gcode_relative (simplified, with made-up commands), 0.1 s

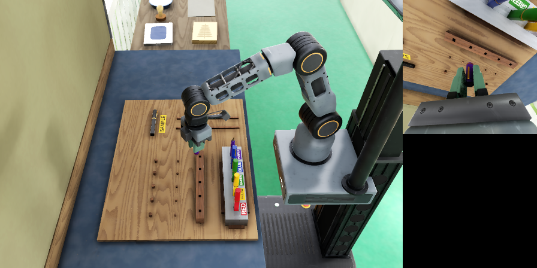R 488 124 170, 1 0 -100, -56 83 0, 16. Base. Camera 466 934 1088, 0 -68 -73, -100 0 -1

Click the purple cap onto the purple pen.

G91 G1 X-19.2 Y-9.0 Z8.3 A0.0 B0.0 C0.0 S0.5
